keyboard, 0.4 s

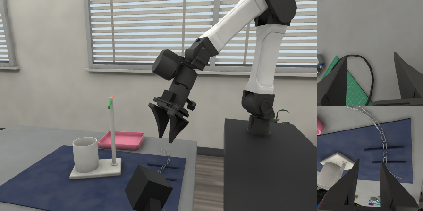R 25 231 544, -41 86 -30, 78 16 -61, 34. L -83 221 96, -67 65 36, 73 47 50, 75. Camera 1106, 0 24 97, 100 -1 0

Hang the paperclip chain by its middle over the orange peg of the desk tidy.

R> a5 f18 s48 k2 q8 l9
